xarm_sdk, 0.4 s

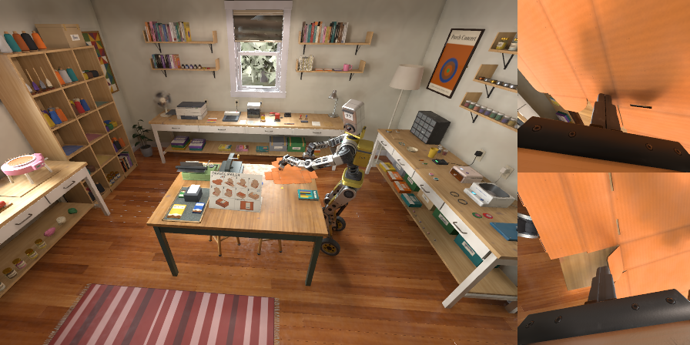R 413 -118 60, 18 10 -98, 84 50 20, 0. L 633 23 18, 39 -31 -87, 0 94 -34, 0. Base. Camera -3 1769 1234, 37 -74 -56, -89 -45 0
right.set_servo_cartesian([412.6, -118.4, 60.3, 168.3, 0.2, 120.9])
right.set_gripper_position(0)
left.set_servo_cartesian([632.6, 23.5, 18.1, -158.7, 21.3, -172.1])
left.set_gripper_position(0)
base.move(0.0, 0.0, 0.0)

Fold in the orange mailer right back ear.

right.set_servo_cartesian([389.4, -132.3, 57.8, 159.9, 0.3, 120.8])
right.set_gripper_position(24)
left.set_servo_cartesian([629.5, 22.8, 11.2, -158.9, 20.4, -172.2])
left.set_gripper_position(38)
base.move(-0.1, -0.1, 0.0)
